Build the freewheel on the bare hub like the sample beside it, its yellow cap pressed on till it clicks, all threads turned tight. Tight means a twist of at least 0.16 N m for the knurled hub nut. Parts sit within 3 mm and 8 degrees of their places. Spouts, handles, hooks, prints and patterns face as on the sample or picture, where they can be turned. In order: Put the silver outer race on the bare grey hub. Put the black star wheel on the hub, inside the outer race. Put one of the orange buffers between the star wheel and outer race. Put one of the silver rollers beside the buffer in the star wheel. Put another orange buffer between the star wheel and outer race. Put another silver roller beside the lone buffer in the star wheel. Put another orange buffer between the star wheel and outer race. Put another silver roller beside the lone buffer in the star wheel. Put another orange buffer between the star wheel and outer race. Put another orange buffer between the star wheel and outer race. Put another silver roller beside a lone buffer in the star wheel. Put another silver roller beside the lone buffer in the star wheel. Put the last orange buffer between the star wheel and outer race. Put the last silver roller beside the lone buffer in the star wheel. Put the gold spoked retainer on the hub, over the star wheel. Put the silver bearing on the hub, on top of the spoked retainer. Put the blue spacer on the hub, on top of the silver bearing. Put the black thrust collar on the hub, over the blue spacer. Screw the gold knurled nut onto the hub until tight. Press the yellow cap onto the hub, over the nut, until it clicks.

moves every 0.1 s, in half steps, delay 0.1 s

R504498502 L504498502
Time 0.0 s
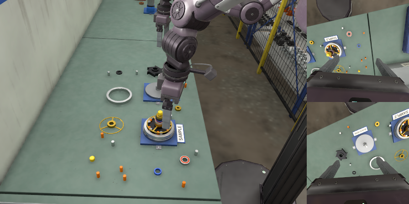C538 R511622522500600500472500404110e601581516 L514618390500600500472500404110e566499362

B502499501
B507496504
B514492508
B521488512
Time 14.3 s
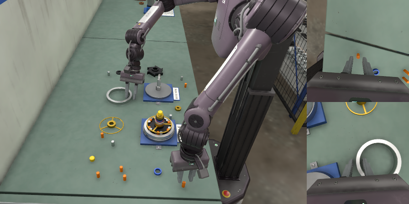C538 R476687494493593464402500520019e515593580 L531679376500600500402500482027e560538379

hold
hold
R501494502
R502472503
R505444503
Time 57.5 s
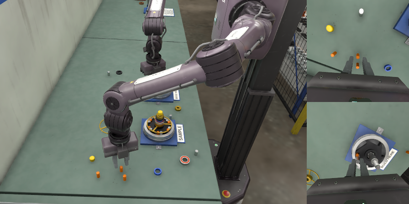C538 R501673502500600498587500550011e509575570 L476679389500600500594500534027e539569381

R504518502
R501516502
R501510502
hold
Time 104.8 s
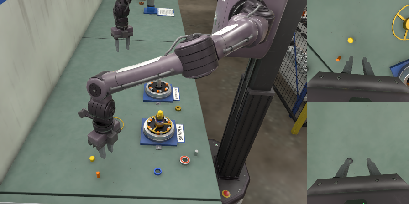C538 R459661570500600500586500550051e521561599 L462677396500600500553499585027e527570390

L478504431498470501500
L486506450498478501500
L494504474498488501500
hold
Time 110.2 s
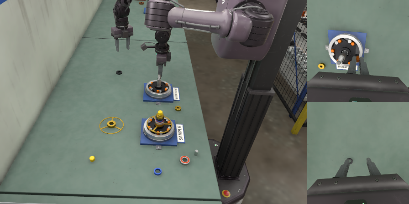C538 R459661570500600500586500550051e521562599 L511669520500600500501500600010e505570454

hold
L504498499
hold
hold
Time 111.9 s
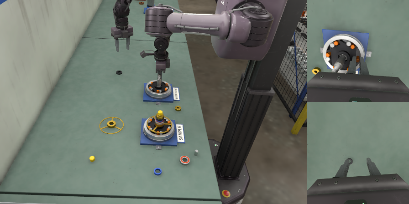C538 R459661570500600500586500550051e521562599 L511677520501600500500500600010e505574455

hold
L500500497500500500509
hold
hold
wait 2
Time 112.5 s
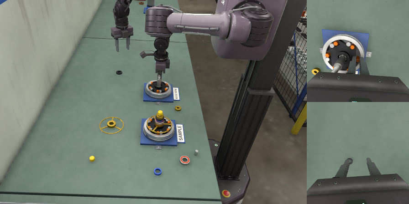C538 R459661570500600500586500550051e521562599 L511677520501600500500500600017e505574455

L503498498
L504492499
L506470501
L511448501
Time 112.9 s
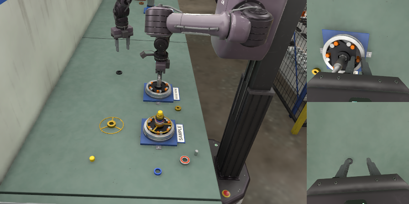C538 R459661570500600500586500550051e521562599 L511676520501600500500500600018e505573454

L540454499
L569476491500500500510
L569494455
L553504419e498494443
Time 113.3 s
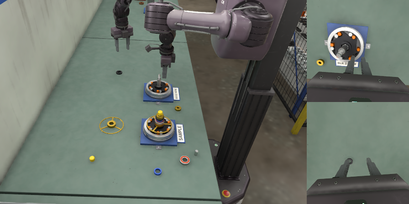C538 R459661570500600500586500550051e521562599 L521669519501600500500500600018e505571451

L539508398e499492424
L529508392
L525508390
L524508392
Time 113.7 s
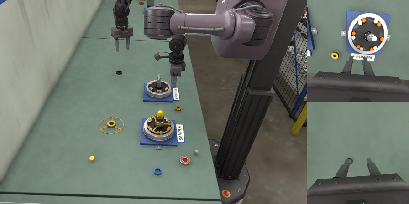C538 R459661570501600500586500550051e521562599 L528670500500600500500500600028e505569437

L524508392
L524508395
L524508395
L524508392e575510376
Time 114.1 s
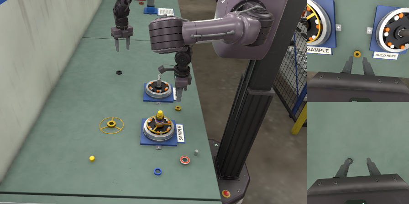C538 R459661570500600500586500550051e521562599 L532672476501600500500500600028e511569414

L524508392e607530364
L524508392498500501500e625522375
L524508392
L522508393
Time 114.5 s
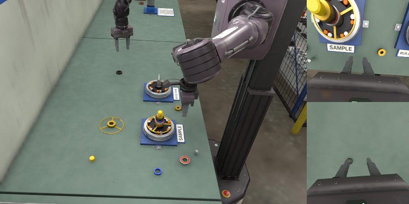C538 R459661570500600500586500550051e521561599 L537674453500600500500500600028e533573386

L523508397
L524508399500500500500
L524508399
L523508400e642492502
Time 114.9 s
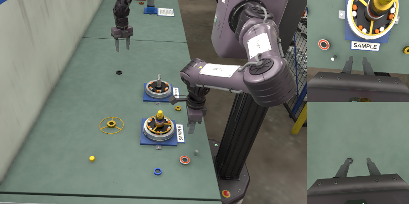C538 R459661570500600500586500550051e521561599 L542676430500600500500500600028e572573370

L518510417e594486509
L514510440
L506506469
hold
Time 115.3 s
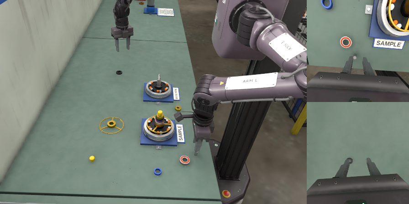C538 R459660570500600500586500550051e521562599 L545678412500600501500499600028e596572371

hold
hold
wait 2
L501498502
L499498506
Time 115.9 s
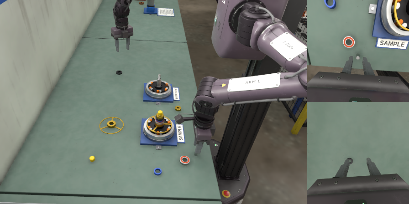C538 R459661570500600500586500550051e521562599 L546678411500600500500500600028e597571371

hold
hold
hold
L502510499
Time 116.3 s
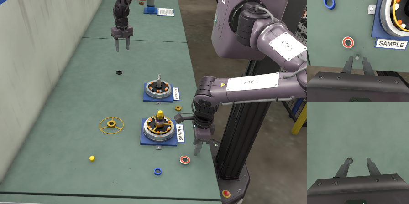C538 R459661570500600500586500550051e521562599 L545678411500600500500500600028e596571371

L502520499
L502522499
L502518499e475494494
L503510500
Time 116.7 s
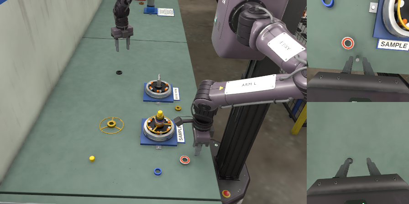C538 R459661570500600500586500550051e521562599 L545682411500600500500500600028e594571371

hold
L501498502
L501498502498500501480
hold
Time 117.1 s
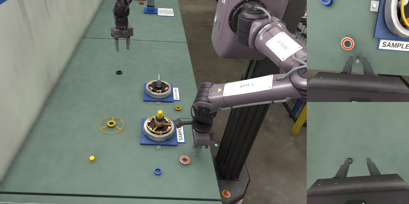C538 R459661570500600500586500550051e521562599 L545683411500600500500500600028e592571370

L503498500500500500500
hold
hold
L501500502
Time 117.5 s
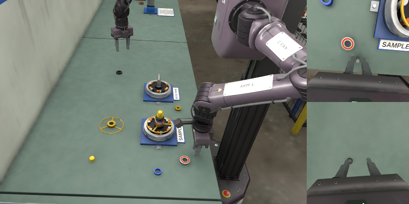C538 R459661570500600500586500550051e521562599 L545683411500600500500500600013e592570370

hold
hold
L501494502
L498472501
L491444505
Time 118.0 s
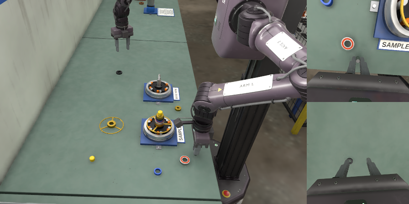C538 R459661570501600500586500550051e521562599 L545682411500600500500500600012e594570371

L468428515
L445428524
L421450532
L406472536
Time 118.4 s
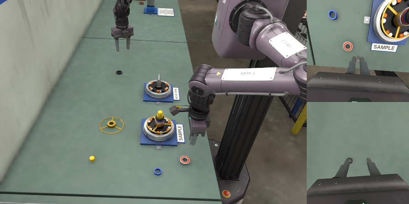C538 R459660570500600500586500550051e521562599 L538669413500600500500500600012e591571370

L400488538
L400494541
L403496541e379496525
L403498541e388494535
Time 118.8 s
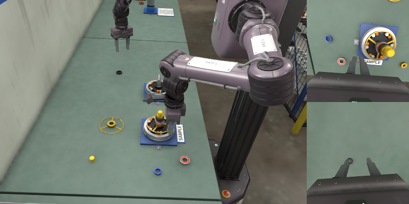C538 R459661570501600500586500550051e521562599 L517666421500600500500500600012e564572371

L404496546
L415498557
L438498577
L465498594
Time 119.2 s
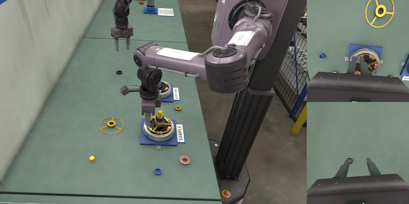C538 R459661570500600500586500550051e521561599 L494665434500600500500500600012e536572383

L489496606e421494565
Re496506495 L505496609e425484572
L509498608e432488575
L509498608e437486581
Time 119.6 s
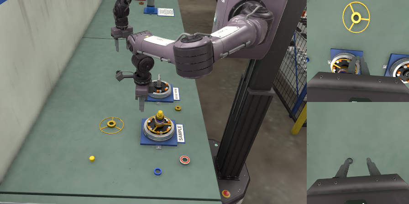C538 R459661570500600500586500550051e521561599 L491665454500600500500500600012e524571394

L509498608e442488587
L509498608
L509498608
Re496502495 L511498607e463490601
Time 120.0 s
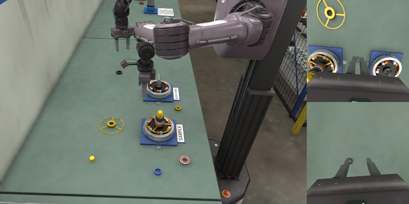C538 R459661570500600500586500550051e521562599 L493665478500600500500500600012e511569413

L509498605e471484605
L508496606e479488606
L515498606e488488607
L521498601e496494601
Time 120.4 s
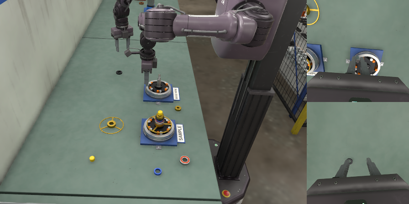C538 R459661570501600500586500550051e521562599 L495665505500600500500500600012e505566441

L545498579
L564500554
L554516523
L533532500
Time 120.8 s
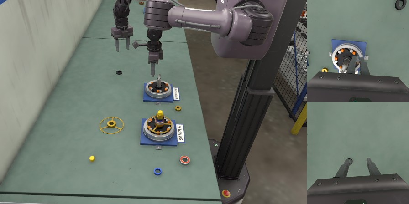C538 R459661571501600500586500550051e521562599 L503665520500600500500500600012e505567452

L514524492
hold
L502500499
hold
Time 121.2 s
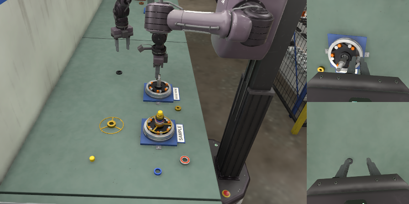C538 R459661570501600500586500550051e521562599 L507670520500600500500500600012e505570453

hold
hold
L501498494
L502498493
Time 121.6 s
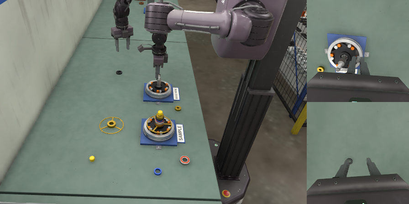C538 R459661570500600500586500550051e521562599 L507670520500600500500500600012e505571453

hold
hold
L500498497
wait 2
L500502500
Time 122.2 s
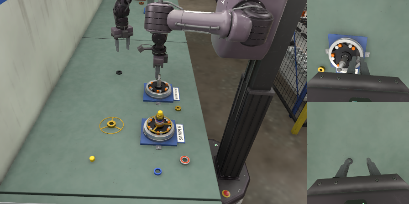C538 R459661570500600500586500550051e521562599 L507670520500600500500500600012e505570453

L500506500500500497500
L502514499
L502518499
L502520499
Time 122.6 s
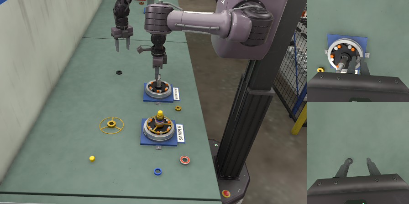C538 R459661570500600500586500550051e521562599 L507672520501600500500500600012e505572453

L503520498
L503518498
L502514499
hold
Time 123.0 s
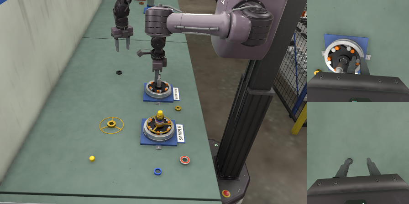C538 R459661570500600500586500550051e521562599 L507676520501600500500500600012e505574454

hold
L503500498500500500510
L503500498500500500509
hold
hold
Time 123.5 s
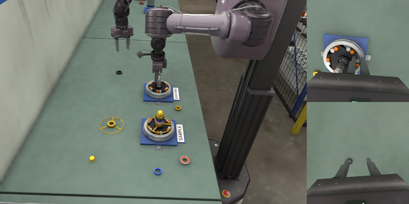C538 R459661570500600500586500550051e521562599 L507677520501600500500500600012e505575454

L500500497
hold
L500496497
L493476501
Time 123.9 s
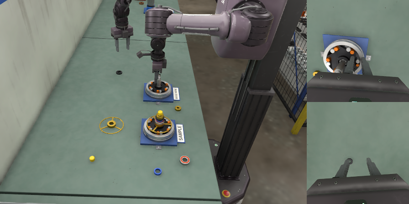C538 R459661570500600500586500550051e521562599 L507677520501600500500500600021e505575454

L480458501
L456468476
L438492447500500500533
L435504421e494486441
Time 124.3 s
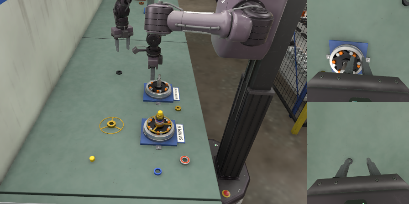C538 R459661571500600499586500550051e521562599 L500671517501600500500500600021e505571452

L444504407501500502500e501484430
L451504403
L453504402
L451504403
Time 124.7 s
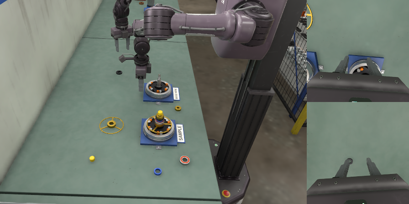C538 R459661570501600500586500550051e521562599 L487673497501600500500500600054e505568437

L451504403
L451506403
L450504405
L451504403e513490462
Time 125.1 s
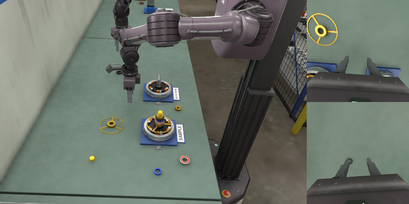C538 R459661570500600500586500550051e521562599 L474674474501600500500500600054e509567420

L451504403
L451506406500500503500
L455510411
L464512429
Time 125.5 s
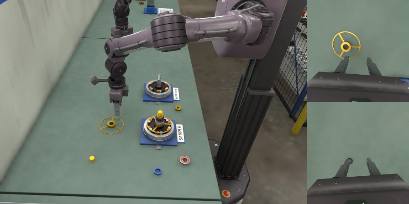C538 R459661570500600500586500550051e521561599 L464676456500600500500500600054e511566414

L476516450
L489510473
hold
L503498500
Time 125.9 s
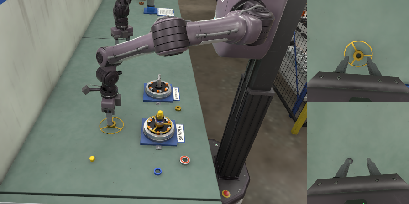C538 R459661570500600500586500550051e521561599 L459678446500600500500500600054e512567411

hold
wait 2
L504500502
L502500503
L502498503
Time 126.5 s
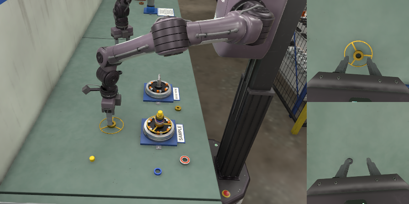C538 R459661570500600500586500550051e521561599 L459679447500600500500500600054e512567412

hold
hold
hold
L502516499
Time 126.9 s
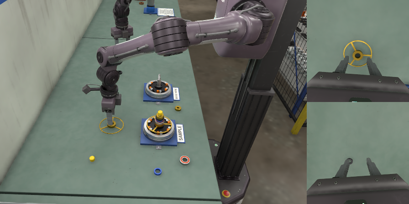C538 R459661570500600500586500550051e521561599 L459679447500600500500500600054e512567412

L502532499
L502538499
L500530500
L501516502
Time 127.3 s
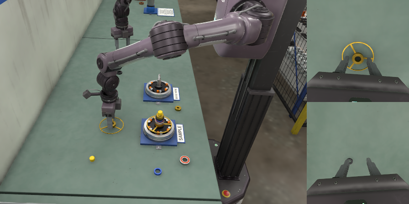C538 R459661570500600500586500550051e521562599 L459686447500600500500500600054e511572414

L503504500
hold
L502498499500500500460
L502498499500500500460
L503498500500500500460
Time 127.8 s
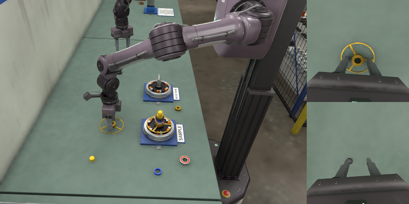C538 R459661570500600500586500550051e521561599 L459687447500600500500500600054e511573414

hold
hold
hold
L502498499500500500460
L502498499500500500462
